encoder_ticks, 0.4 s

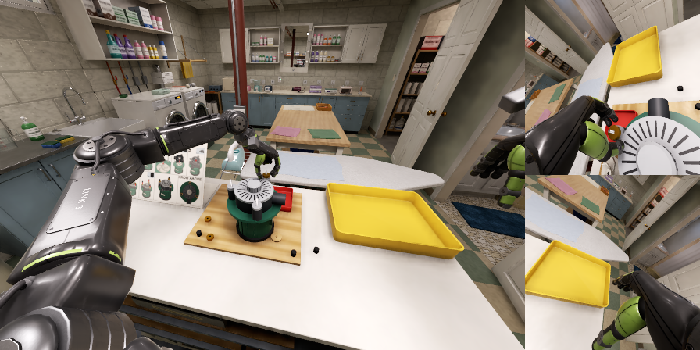R joints 119 43 -93 84 -96 81 -138, 577 -239 1209, -1 0 -100, 100 -4 -1, 96, tips 15 -12 123, 21 106 124, 4 106 125, -13 107 122, -28 104 102. L joints 108 53 -102 81 107 -59 -13, 580 277 1079, -1 2 -100, -79 62 2, 34, tips 15 -22 125, 24 -71 126, 6 -71 125, -10 -41 66, -21 -39 59. Torso joints 434. Base. Camera 102 42 1424, 74 39 -55, 47 -88 0
3397,2543,985,2999,956,2972,483,96,15,-12,123,21,106,124,4,106,125,-13,107,122,-28,104,102,3276,2655,889,2966,3268,1376,1897,34,15,-22,125,24,-71,126,6,-71,125,-10,-41,66,-21,-39,59,434,0,0,2048

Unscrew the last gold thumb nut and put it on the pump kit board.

3397,2544,985,3002,956,2972,485,96,15,-12,123,21,106,124,4,106,125,-13,107,122,-28,104,102,3142,2523,1096,2651,3420,1062,1294,20,15,-33,125,24,-62,126,6,-63,126,-10,-41,66,-21,-39,59,435,0,0,2048
